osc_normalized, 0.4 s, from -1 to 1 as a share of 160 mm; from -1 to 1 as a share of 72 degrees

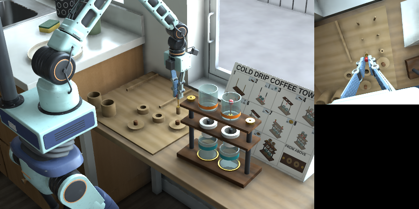R 545 -46 848, 0 1 -100, 0 -100 -1, 13. Base. Camera -690 -1292 1881, 57 63 -53, 73 -69 -4

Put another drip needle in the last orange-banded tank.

[-0.006, -0.012, 0.285, 0.000, 0.000, 0.000, 1.00, 0.000, 0.000, 0.000]
